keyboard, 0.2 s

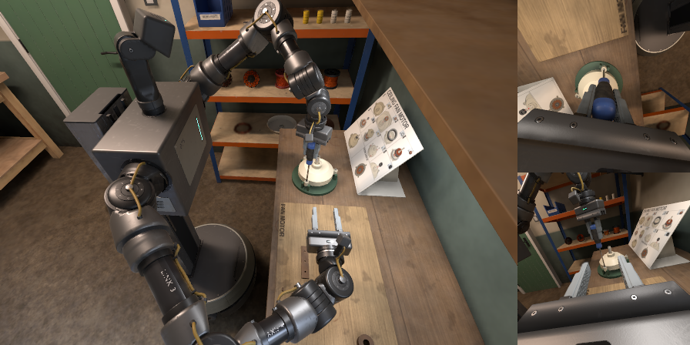R 170 617 409, 10 1 100, 100 0 -10, 50. L 165 610 664, 1 100 0, -83 1 56, 29. Base. Camera 1628, -3 73 68, 100 4 0

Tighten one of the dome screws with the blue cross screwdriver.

L> r3 s1 e9 x29
